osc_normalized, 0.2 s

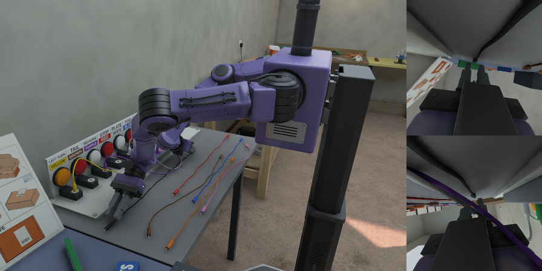R 465 -138 34, -10 -83 -54, 99 -12 0, 18. L 487 379 34, 0 84 -54, -100 0 0, 18. Base. Camera -29 1000 634, 33 -86 -40, -93 -37 4

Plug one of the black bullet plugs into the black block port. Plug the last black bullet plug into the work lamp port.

[-0.005, -0.047, -0.052, 0.000, 0.000, 0.000, 0.61, -0.002, 0.049, -0.052, 0.000, 0.000, 0.000, 0.61, 0.000, 0.000, 0.000]
